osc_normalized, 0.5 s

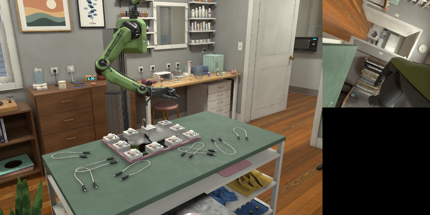R 425 -355 1002, 95 -22 -22, 25 97 8, 13, tips 15 27 124, 15 66 125, 7 44 74, -10 40 66. Base. Camera 681 -1893 1415, -21 93 -29, 98 22 -2

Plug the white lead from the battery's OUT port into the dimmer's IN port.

[-0.208, -0.098, -0.387, 0.121, 0.366, -0.275, 0.74, 0.000, 0.000, 0.000, 0.000, 0.000, 0.000, 0.000, 0.000, 0.000, 0.000, 0.000, 0.000, 0.000, 0.000, 0.000]
